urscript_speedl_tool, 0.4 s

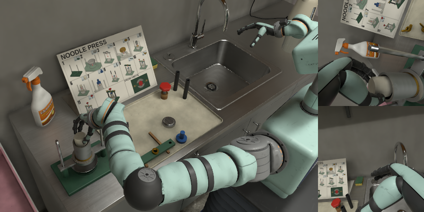R 409 652 1064, -76 60 -26, -35 -3 94, 81, tips 13 -10 103, 18 89 104, 3 90 105. L -199 805 636, -36 90 -25, 57 -1 -82, 35, tips 12 -15 104, 18 -62 106, 3 -62 105. Base. Camera 996, 6 71 70, 100 -8 0

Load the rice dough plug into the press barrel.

speedl(in_tool([0.000, 0.000, 0.000, 0.00, 0.00, 0.00]), a=5) # right
rq_move(0) # right
set_thumb([0.000, 0.000, 0.000]) # right
set_index([0.000, 0.000, 0.000]) # right
set_middle([0.000, 0.000, 0.000]) # right
speedl(in_tool([0.012, 0.000, 0.023, 0.00, 0.00, 0.00]), a=5) # left
rq_move(157) # left
set_thumb([0.001, 0.001, 0.002]) # left
set_index([0.000, 0.001, 0.001]) # left
set_middle([0.000, 0.000, 0.000]) # left
set_base([0.000, 0.000, 0.000])
